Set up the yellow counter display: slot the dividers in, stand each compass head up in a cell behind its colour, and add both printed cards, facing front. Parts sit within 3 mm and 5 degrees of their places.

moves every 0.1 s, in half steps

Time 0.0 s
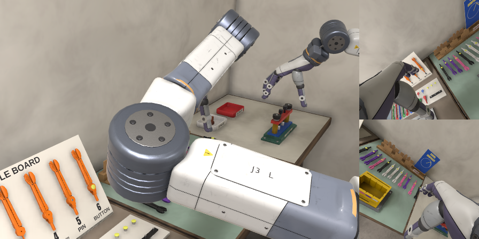C523 R585600528500600500416500554096t515488623i521606624m504606625r487607622l472604602e687567506 L510585447500600500584500446096t515512623i521394624m504394625r487393622l472396602e496560361

hold
Rm500498500
Ri498500500m500481499r500489501l500498501
Ri496500500m500456485r500458494l502476507
Ri495500500m502445462r502437467l506446496
Rm502459456r503449447l507439468
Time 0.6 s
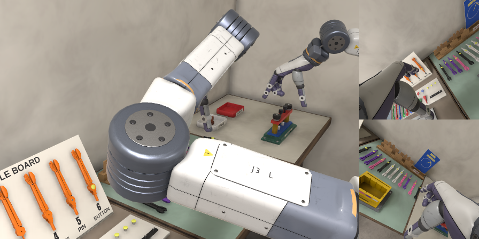C523 R585600528500600500416500554076t515488623i517605624m505553599r488550603l476563606e687567506 L510585447500600500584500446096t515512623i521394624m504394625r487393622l472396602e496560361

Ri498500500m502482469r502477457l505461455
Rl501489465
Rm500499494r500500496l500501484
Rt500501500i500499500m500500495r500501495
R500498500t500512501i500489501l501500497
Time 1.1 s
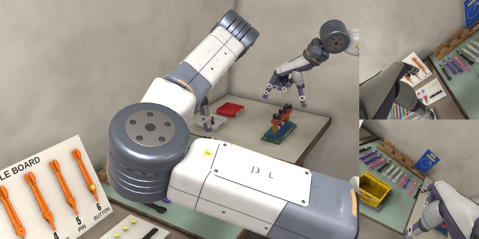C523 R585600528500600500416500554069t515489623i516604624m506543575r490540568l478539561e687567506 L510585447500600500584500446096t515512623i521394624m504394625r487393622l472396602e496560361

R500496500t500514501i500488501
R500494500t500515501i500485501
Rt500513500i500486500
Rt500513500i500487500
Rt500513500i500488500
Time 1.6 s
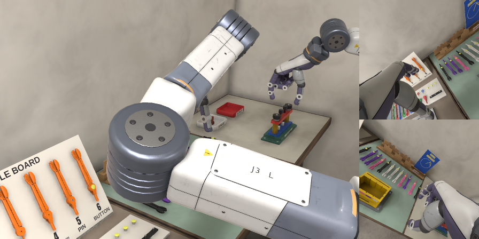C523 R585599528500600500416500554035t515512624i516581625m506543574r490540566l479539560e687567506 L510585447500600500584500446096t515512623i521394624m504394625r487393622l472396602e496560361

Rt500512500i500488500
Rt500510500i500488500
R500496500t500509500i500488500e500494500 L500494500
R500482500t500509500i500489500e500482500 L500482500e500482500
R500466500t500510500i500495500e500466500 L500466500e500466500
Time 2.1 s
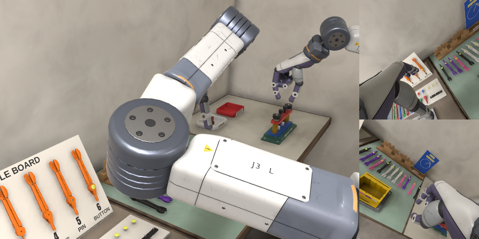C523 R585597528500600500416500554011t515527625i516563626m506543574r490540566l479539560e687566506 L510583447500600500584500446096t515512623i521394624m504394625r487393622l472396602e496558361

R500452500t500504500i500496500e498456501 L500452500e500454500
R500442500t500504500e497454503 L500440500e501446502
R500442500t500504499i500494499r500500499l500500499e497454503 L500442500e501446502
R500446500t501511496i502488496m500500497r500500497l500500498e498452501 L500446500e500448500
R500450500t500501500i500501500m500500501r501500500l500501500e500450500 L500452500e500450500
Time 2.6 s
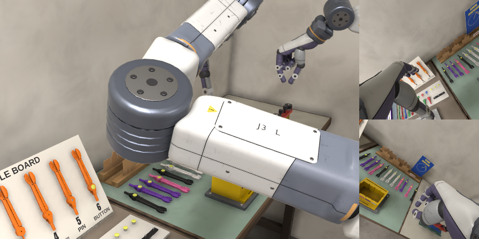C523 R585583528500600500416500554000t516537623i517553623m506543572r490540565l479539559e686555507 L510569447500600500584500446096t515512623i521394624m504394625r487393622l472396602e496546361

R500450500i499505501m500500501r500500501l500500501e500450500 L500450500e500450500
R500452500l500500501e500450500 L500452500e500452500
R500452500e500452500 L500452500e500452500
R500454500e500452500 L500454500e500454500
R500458500e502452499 L500458500e499456498
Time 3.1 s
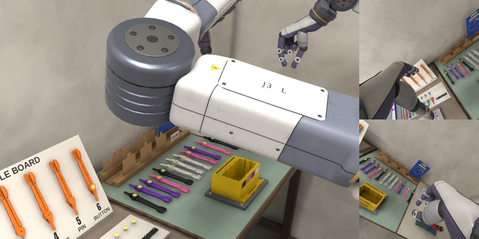C523 R585571528500600500416500554003t515533624i516560625m506544574r490540566l478539560e686543507 L510557447500600500584500446096t515512623i521394624m504394625r487393622l472396602e496534361

R500468500e505448496 L500468500e499462498
R500482500e505464496 Le499476498
hold
L500500500
hold
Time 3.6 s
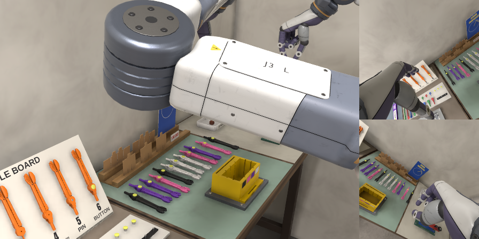C523 R585568528500600500416500554003t515533624i516560625m506544574r490540566l478539560e687536506 L510554447500600500584500446096t515512623i521394624m504394625r487393622l472396602e496529361

hold
hold
B500498502
B500489512
B500476527
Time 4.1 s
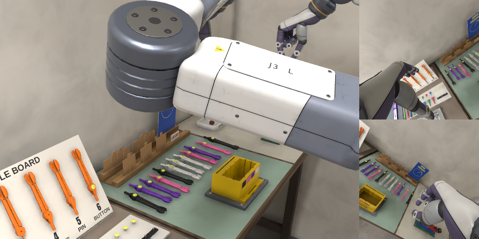C523 R583568529500600500415500552003t515533624i516560625m506544574r490540566l478539560e686536508 L509554446500600500585500448096t515512623i521394624m504394625r487393622l472396602e497529361

B500461543
B498450555
B495443562
B493439567
B491440566
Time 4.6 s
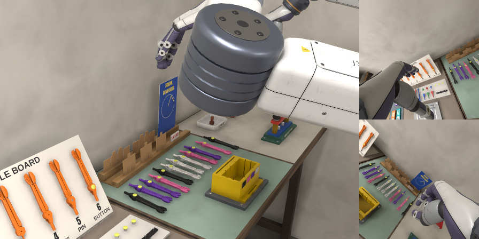C523 R570568540500600500406500535003t515533624i516560625m506544574r490540566l478539560e673536541 L513554445500600500594500465096t515512623i521394624m504394625r487393622l472396602e518529358

B489447560
B488457550
B490468538
B494481523
hold
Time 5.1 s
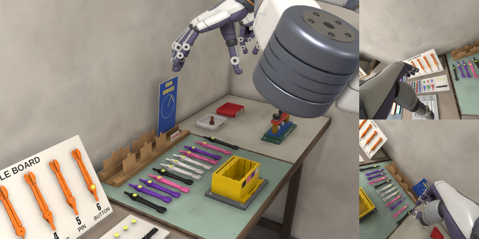C523 R560568546500600500402500518003t515533624i516560625m506544574r490540566l478539560e662536564 L521554443500600500598500482096t515512623i521394624m504394625r487393622l472396602e539529357

hold
hold
hold
hold
hold
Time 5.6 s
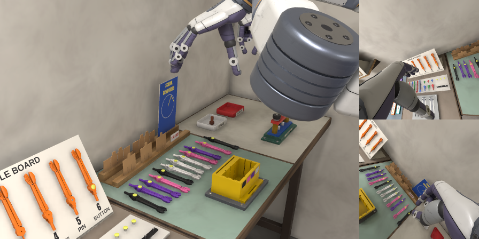C523 R559568545500600500402500519003t515533624i516560625m506544574r490540566l478539560e662536563 L520554442500600500598500482096t515512623i521394624m504394625r487393622l472396602e539529357

hold
hold
hold
hold
hold
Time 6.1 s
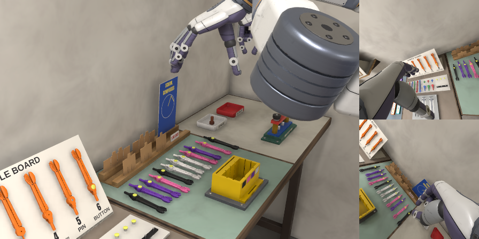C523 R559568545500600500402500519003t515533624i516560625m506544574r490540566l478539560e662536563 L520554442500600500598500482096t515512623i521394624m504394625r487393622l472396602e539529357

hold
R496502495496500501500
R491504486490502503500
R484506474481504505500
R480506462472506507500
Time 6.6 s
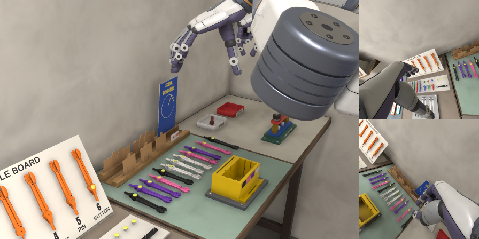C523 R558569543498600494402499520003t515533624i516560625m506544574r490540566l478539560e661537564 L520554442500600500598500482096t515512623i521394624m504394625r487393622l472396602e539529357

R474506452461508509500
R468506441451510509500
R462502431441512510500
R457496422429516508500
R453488420420520506500
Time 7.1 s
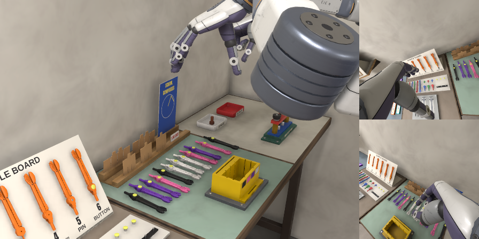C523 R548569524487584447405504530004t515533624i516560625m506544574r490540566l478539560e657542565 L520554442500600500598500482096t515512623i521394624m504394625r487393622l472396602e539529357

R450480422412524502500
R448470426402528500500
R444462435393532495500
R441456450385534488500
R436456469374536481500
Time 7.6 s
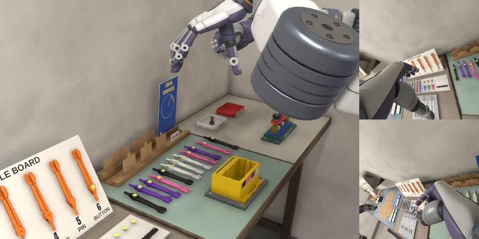C523 R533557507468516407415538536004t515533624i516560625m506544574r490540566l478539560e650551566 L520554442500600500598500482096t515512623i521394624m504394625r487393622l472396602e539529357

R431462492369540475500e466540499
R429472517365542471500e463540496
R428484541365542471500e462540495
R430496562369544472500e464540493
R433500583377546479500e464534493
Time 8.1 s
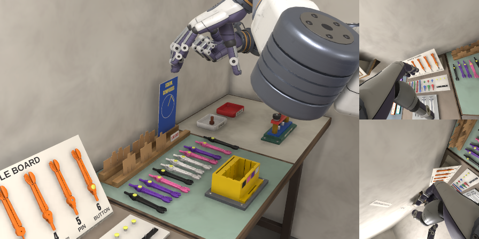C523 R515550517435439455435575493004t515533624i516560625m506544574r490540566l478539560e641561565 L520554442500600500598500482096t515512623i521394624m504394625r487393622l472396602e539529357

R442508596386550484500
R453524600389550487500
R464544602390552489500e464526491
R477566596392554490500e460524489
R490580588394556493500e460520489
